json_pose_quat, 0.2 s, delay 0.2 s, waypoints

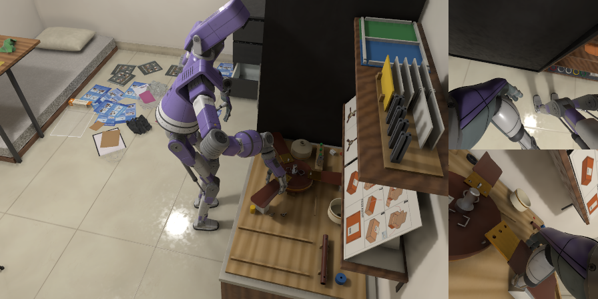R 360 -457 891, -22 -25 -94, 75 -66 0, 64, tips 16 19 126, 21 99 124, 4 98 125, -13 99 121. L 122 313 681, -59 -53 -61, -65 -12 75, 96, tips 15 12 123, 21 -106 124, 4 -106 125, -13 -107 122. Base. Camera 124 -1504 2181, 1 71 -71, 100 -2 -1
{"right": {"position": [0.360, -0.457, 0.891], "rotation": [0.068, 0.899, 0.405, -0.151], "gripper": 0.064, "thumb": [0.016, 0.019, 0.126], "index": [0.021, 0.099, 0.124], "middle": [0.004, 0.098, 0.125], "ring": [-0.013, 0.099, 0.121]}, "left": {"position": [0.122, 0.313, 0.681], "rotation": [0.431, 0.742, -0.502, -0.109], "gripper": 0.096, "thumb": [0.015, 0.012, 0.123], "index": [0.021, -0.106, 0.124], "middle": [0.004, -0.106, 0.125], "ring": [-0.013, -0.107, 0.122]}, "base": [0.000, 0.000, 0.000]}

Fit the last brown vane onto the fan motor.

{"right": {"position": [0.361, -0.456, 0.891], "rotation": [0.066, 0.899, 0.405, -0.152], "gripper": 0.050, "thumb": [0.015, 0.032, 0.124], "index": [0.021, 0.096, 0.125], "middle": [0.004, 0.094, 0.125], "ring": [-0.012, 0.095, 0.121]}, "left": {"position": [0.123, 0.313, 0.681], "rotation": [0.432, 0.741, -0.503, -0.108]}}
